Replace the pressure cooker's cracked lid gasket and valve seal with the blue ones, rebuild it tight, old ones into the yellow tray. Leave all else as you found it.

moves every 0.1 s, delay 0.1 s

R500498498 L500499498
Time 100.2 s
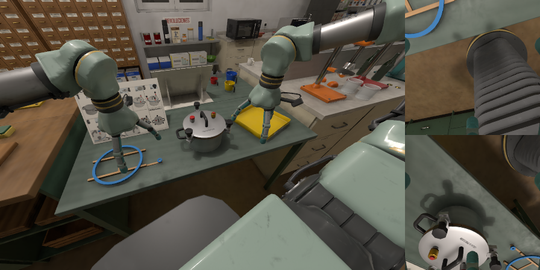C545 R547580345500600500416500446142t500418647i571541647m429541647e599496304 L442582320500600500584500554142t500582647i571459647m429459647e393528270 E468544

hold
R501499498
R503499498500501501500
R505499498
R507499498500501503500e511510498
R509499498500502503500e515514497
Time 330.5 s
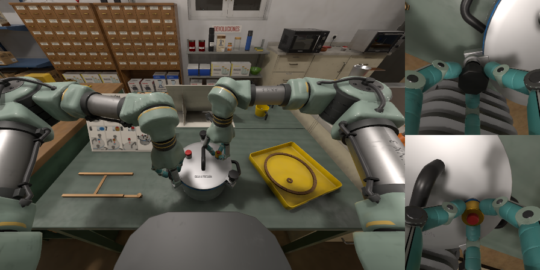C543 R513601334500600499599500485020t500483646i515508645m484510646e582537317 L474599309499600500561500579030t500524646i519489646m480489646e405536312 E500542

R500497498500567499500i485495493m513488491 L501498499500570499500
R500497498500567499500 L501498498500570500500
R500497498500567500500 L501498498500570500500
R500498498500567500500 L501498498500570500500
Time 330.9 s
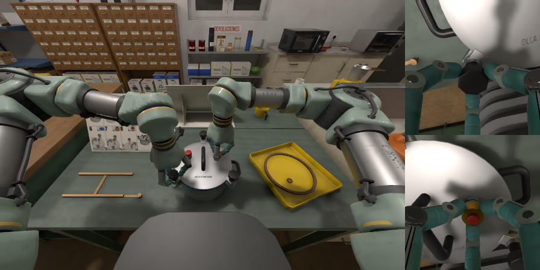C543 R513601333500600499552500414020t500483646i516509646m484509646e582543317 L474599309500600500600500500030t500523646i519488646m480489646e405530311 E500542

R500497498500567500500 L501498498499570500500
R499498498500566499500 L501498498500570500500
R499497498500566499500 L501498498500570500500
R499497498500566500500 L501498498500569500500
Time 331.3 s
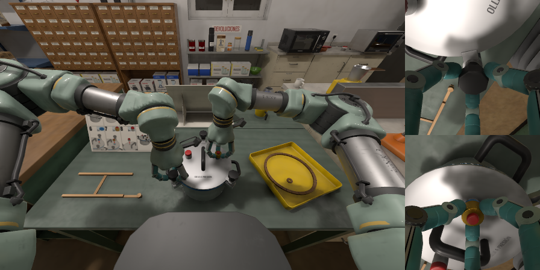C543 R513601333500600500478500403019t500483646i515509646m484509646e582548318 L474599309500600500569500428030t500523646i519488646m480489646e405526310 E500542

R499497499500567500500e496521503 L501498498499569500500
R499498499500567500500 L500498498499570500500
R499497499500566500500 L500498498500570500500i485512492
R499497499500560500500 L500498498500570500500
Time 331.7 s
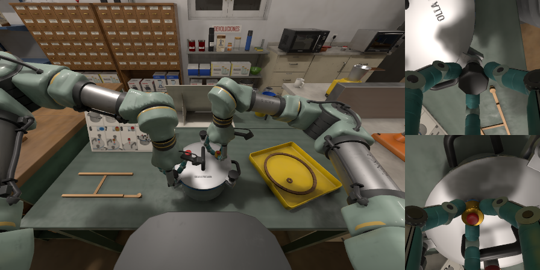C543 R513601333500600499422500438019t500483646i515509646m484509646e581553318 L474599310500600500506500400030t500524646i519488646m480489646e406524309 E500542

R499497499500550500500 L500498498500569500500
R499497499500532500500 L500498498500562500500
R499497499500516500500 L500498498500552500500
L500498498500534500500t500491496i488510493m513505494
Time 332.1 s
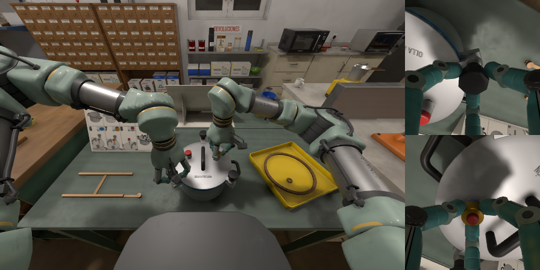C543 R513601333500600499401500488019t500482646i515508645m484509646e580558319 L474599309500600500430500428030t500524646i519489646m480489646e407520308 E500542

Lt500493497i491508495m511504496
hold
hold
hold
